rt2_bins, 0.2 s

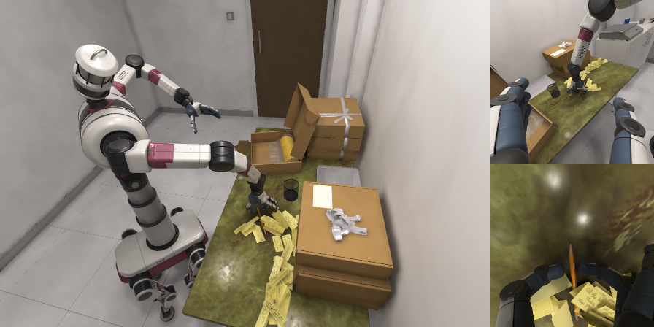R 532 -314 12, -1 0 -100, 95 -32 -1, 19, tips 0 -20 129, 23 103 129, 0 18 130, -23 102 130. L 467 47 418, 18 -92 -34, -96 -8 -28, 126, tips 0 76 145, 23 -74 147, 0 -74 147, -23 -74 147. Camera 106 -1087 1078, 34 69 -64, 86 -51 -9

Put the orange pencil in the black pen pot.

0 128 128 124 128 128 128 216 128 128 128 128 128 128 128 128 128 128 128 128 128 128 128 128 128 128 0 128 128 128 128 128 128 128 128 128 128 128 128
